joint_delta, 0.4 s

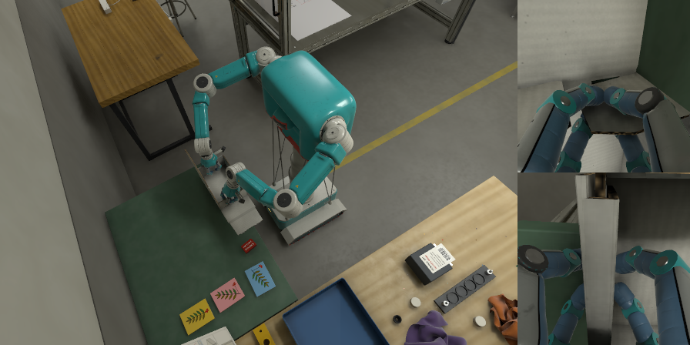R joints 78 32 -90 80 86 -70 16, 489 -117 16, -1 -1 -100, 67 74 -1, 29, tips 0 -24 120, 18 0 120, 0 18 119, -22 0 120. L joints 69 34 -78 97 52 -76 -51, 503 104 41, 36 0 -93, 62 75 24, 5, tips 0 9 123, 8 0 124, 0 -10 123, -9 0 123. Torso joints 471. Base. Camera 593 815 1396, -18 -48 -86, -87 49 -9

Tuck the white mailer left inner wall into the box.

R529524522533521467507520t500493503i513500503m500513504r491500502 L500500500499500501499495t500495498i494501497m500505498r506501497 B500500500
